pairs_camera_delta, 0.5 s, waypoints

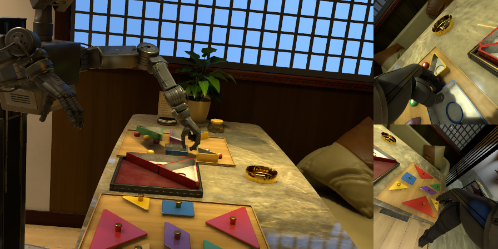R -302 -9 1096, -10 97 23, 97 15 -20, 81, tips 13 -10 103, 18 89 104, 3 90 105, -11 90 102, -24 88 86. L 6 87 1767, -25 94 22, -97 -23 -8, 14, tips 13 -24 104, 20 -52 105, 5 -51 105, -8 -33 56, -18 -33 50. Base. Camera 539, 10 -97 -23

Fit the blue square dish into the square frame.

R: position x=+0 y=+0 z=+0 | L: position x=-1 y=+11 z=+2 rotation rx=-0.2 ry=+0.4 rz=-0.2 grip=-14 thumb thumb_x=+0 thumb_y=-8 thumb_z=+1 index index_x=+0 index_y=+11 index_z=+0 middle middle_x=+0 middle_y=+10 middle_z=+0 ring ring_x=+0 ring_y=+0 ring_z=-1 little little_x=+0 little_y=+0 little_z=-1 | base forward=+0 left=+0 turn_left=+0.0
